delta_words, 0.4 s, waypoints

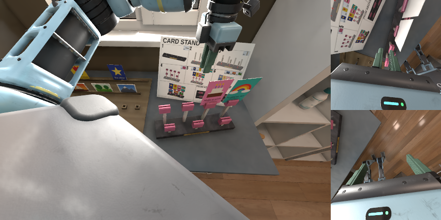R 362 195 -48, 0 100 1, 78 1 -62, 110. L 127 201 317, 1 100 1, 15 0 -99, 17. Base. Head 38 54. Camera 482, 0 81 59, 100 0 0

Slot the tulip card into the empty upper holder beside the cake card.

R right 0 L left 130 down 16 away 73 tipnear 1 cw 2 B500500500
